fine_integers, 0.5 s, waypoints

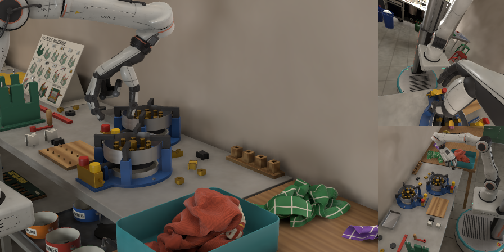R 446 -135 1040, -9 -12 -99, -78 62 -1, 60, tips 21 26 177, 34 107 178, 9 107 178, -14 57 94, -30 55 85. Base. Camera -455 -1437 1513, 64 70 -31, 74 -68 -1
44612,-13517,103955,13046,-27104,1127,5988,2137,2598,17676,3352,10683,17825,934,10747,17811,-1400,5723,9366,-3018,5525,8482,0,0,0

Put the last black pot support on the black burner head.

43613,-14072,104996,13332,-27087,1046,5962,2149,2631,17676,3348,10745,17821,929,10755,17807,-1404,5730,9362,-3047,5552,8464,-1,0,0
